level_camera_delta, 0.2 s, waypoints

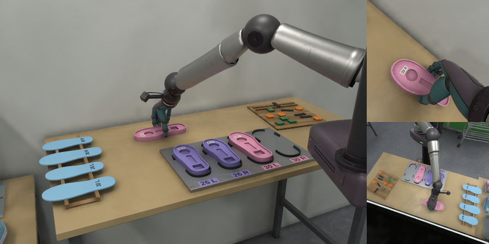R -90 534 1173, 0 100 0, -44 0 90, 71, tips 16 4 124, 21 91 126, 4 87 126, -12 85 121, -27 83 111. Base. Camera 555, 0 40 92, 100 1 0

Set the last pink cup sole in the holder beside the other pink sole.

R500500500500500500488t500511500i500494500m500499499r499499500l500503499
